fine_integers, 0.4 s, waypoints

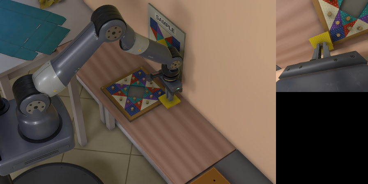R 588 -32 59, 1 0 -100, -5 100 0, 9. Base. Camera -40 -1082 1496, 28 59 -76, 90 -43 -1
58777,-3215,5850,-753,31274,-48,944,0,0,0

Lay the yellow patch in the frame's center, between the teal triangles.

52595,4662,6127,6012,30743,91,44,-3,-1,-1
